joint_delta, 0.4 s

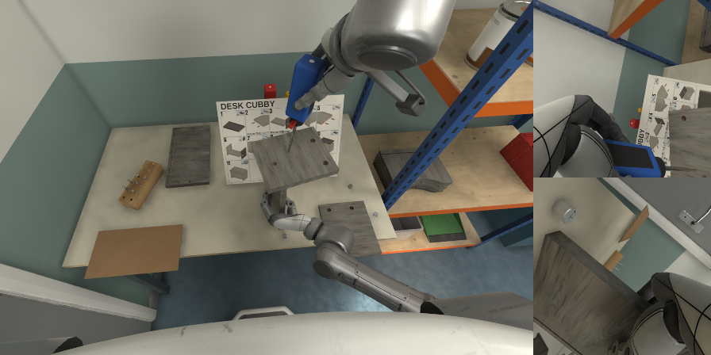R joints -3 32 -50 110 41 5 -117, 502 -63 928, 97 23 1, -22 97 -8, 11, tips 16 34 134, 25 61 135, 7 61 135, -11 60 131. L joints 120 20 -83 100 -106 91 -115, 489 -114 1300, 24 47 -85, -87 49 2, 35, tips 14 -21 134, 23 -71 135, 8 -73 135, -11 -73 131. Torso joints 899. Base. Head -5 56. Camera 125 -9 1585, 56 -5 -83, -9 -100 0

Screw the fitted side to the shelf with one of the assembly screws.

R499500500500499500499489t503556465i493465478m499486493r500492496 L500500501499500500499485t501440469i498533485m498521491r501511496
